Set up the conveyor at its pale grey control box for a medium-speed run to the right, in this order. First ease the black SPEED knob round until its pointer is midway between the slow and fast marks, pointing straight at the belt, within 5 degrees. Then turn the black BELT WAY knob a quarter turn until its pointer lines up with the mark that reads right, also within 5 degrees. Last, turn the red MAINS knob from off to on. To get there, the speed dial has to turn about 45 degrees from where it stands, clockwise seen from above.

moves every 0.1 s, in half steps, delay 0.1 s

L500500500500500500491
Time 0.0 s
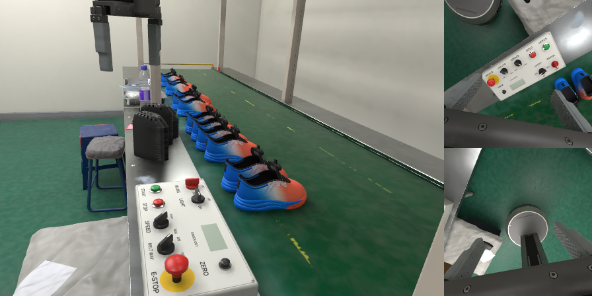C522 R422518264500600500454500411110e351441247 L460519389500600500546500589110e400449411

L501508498500510500500
L505524497500524500481
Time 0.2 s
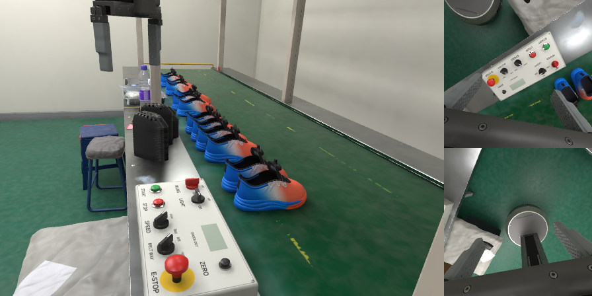C522 R422518264500600500454500411110e351441247 L460519389500600500546500589103e400449411

L509542498500536500500
R500500500 L513556497500540500491
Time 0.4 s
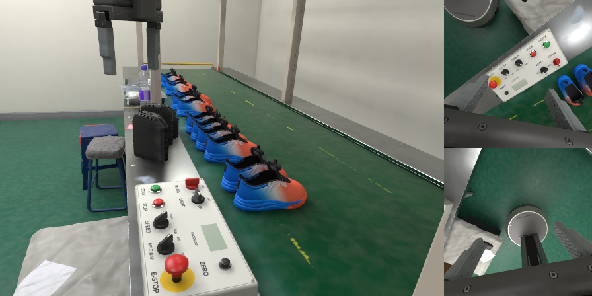C522 R422518264500600500454500411110e351441247 L461523389500600500558500582091e401451412

L516564496500542500500
L516572494500544500491
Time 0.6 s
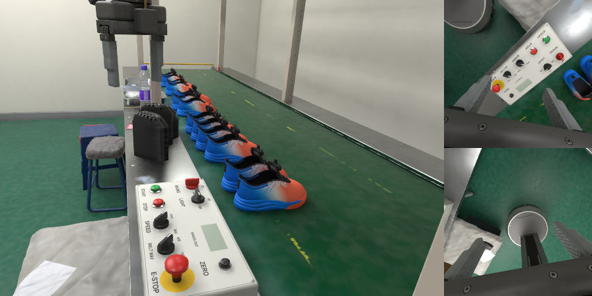C522 R422518264500600500454500411110e351441247 L462528389500600500565500576082e402452413

L516574494500544500500
L514574495500542500491
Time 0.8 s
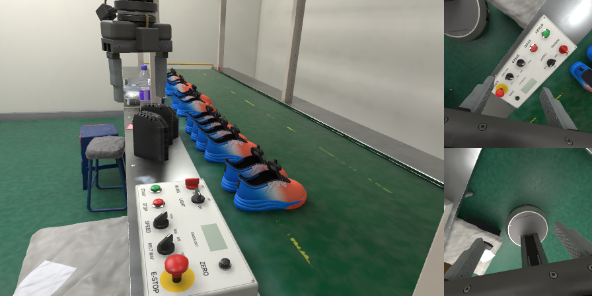C522 R422518264500600500454500411110e351441247 L464535388500600500576500565073e406455415

L514572495498542499500
L514572495498544499491
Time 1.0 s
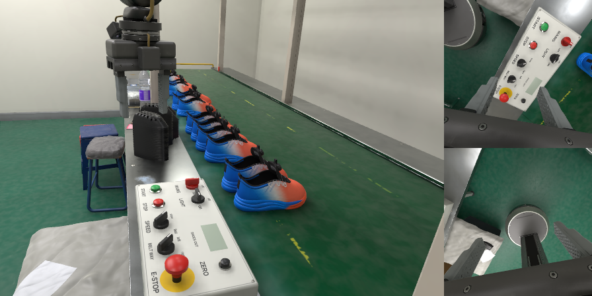C522 R422518264500600500454500411110e351441247 L465542388500600500585500553064e409458416

L516574496501544498500
L513574497501544498490
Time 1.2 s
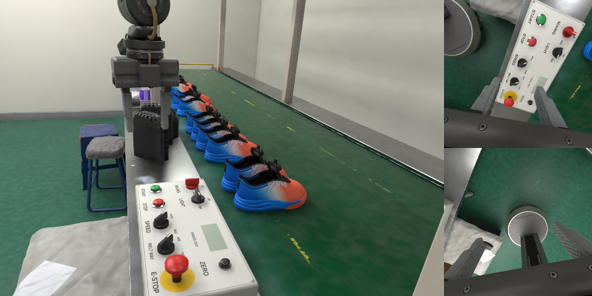C522 R422518264500600500454500411110e351441247 L466549387500600500592500540055e412461417

L513574497500544500500
L511574497500542500491
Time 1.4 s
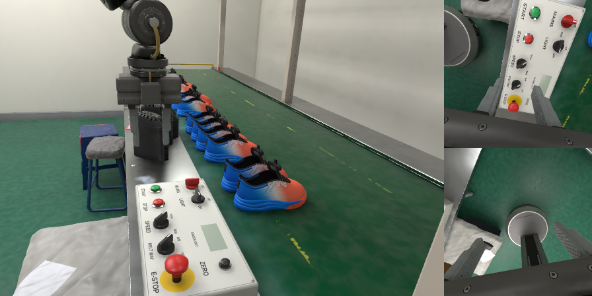C522 R422518264500600500454500411110e351441247 L468557387500600500597500526045e416464417

L511574497500542500500
L509574496498544499500
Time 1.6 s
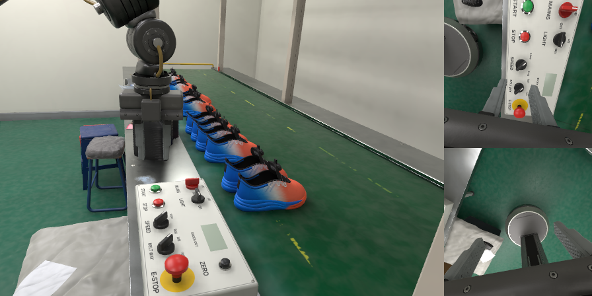C522 R422518264500600500454500411110e351441247 L469564387500600500599500512036e419467417

L509574496498544499500
L507574498501544498500
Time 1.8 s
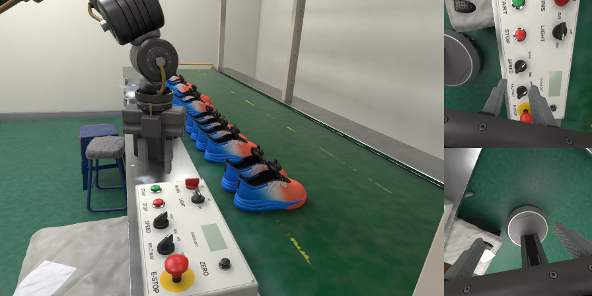C522 R422518264500600500454500411110e351441247 L470573386499600500600501493036e425472417

L505570497501542498500
L504564499501542498500
